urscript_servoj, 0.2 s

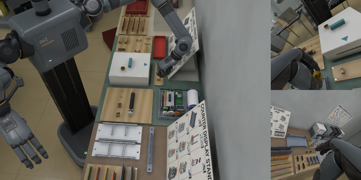R joints 34 71 0 122 69 -98 39, 540 -319 476, 0 0 -100, 100 0 0, 96, tips 17 -13 122, 29 106 123, 6 107 125, -18 107 121. L joints 58 94 -102 84 -41 69 40, 388 436 127, 4 6 -100, 44 90 7, 17, tips 17 -31 123, 25 -65 124, 6 -64 124, -13 -42 57. Torso joints 732. Base. Camera 1017 -272 1125, -50 39 -77, 65 76 -5
servoj([0.5980, 1.2459, -0.0051, 2.1300, 1.2025, -1.7092, 0.6883]) # right
rq_move(0) # right
set_thumb([0.017, -0.013, 0.122]) # right
set_index([0.029, 0.106, 0.123]) # right
set_middle([0.006, 0.107, 0.125]) # right
set_ring([-0.018, 0.107, 0.121]) # right
servoj([1.0160, 1.6479, -1.7749, 1.4649, -0.7070, 1.1982, 0.6972]) # left
rq_move(209) # left
set_thumb([0.017, -0.031, 0.123]) # left
set_index([0.025, -0.065, 0.124]) # left
set_middle([0.006, -0.064, 0.124]) # left
set_ring([-0.013, -0.042, 0.057]) # left
set_torso([0.732])
set_base([0.000, 0.000, 0.0000])

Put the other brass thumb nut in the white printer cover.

servoj([1.0086, 1.7424, -1.7788, 1.6043, -0.9469, 1.2936, 0.4330]) # left
rq_move(249) # left
set_thumb([0.019, -0.049, 0.117]) # left
set_index([0.024, -0.056, 0.121]) # left
set_middle([0.006, -0.055, 0.121]) # left
set_ring([-0.013, -0.041, 0.057]) # left
